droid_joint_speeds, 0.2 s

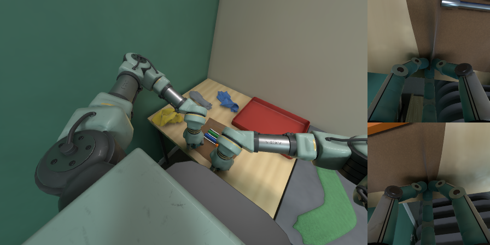R joints 86 0 -111 110 -127 85 41, 336 63 16, 0 -1 -100, -69 -72 0, 2, tips 0 -12 146, 9 2 147, -5 0 147. L joints 89 47 -119 130 -134 81 8, 352 217 16, 0 0 -100, 57 -82 0, 3, tips 0 13 146, 10 -3 148, -5 -1 148. Torso joints 360. Base. Camera 82 50 590, 49 41 -77, 64 -77 0

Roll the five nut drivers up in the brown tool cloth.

[0.00, 0.00, 0.00, 0.01, -0.01, 0.00, 0.01, 0.78, 0.000, 0.061, -0.044, -0.071, -0.040, -0.078, 0.071, -0.042, -0.081, 0.00, 0.00, 0.00, 0.01, -0.01, 0.00, 0.01, 0.82, 0.000, -0.082, -0.053, -0.094, 0.054, -0.091, 0.094, 0.052, -0.098, 0.000, 0.000, 0.000, 0.00]
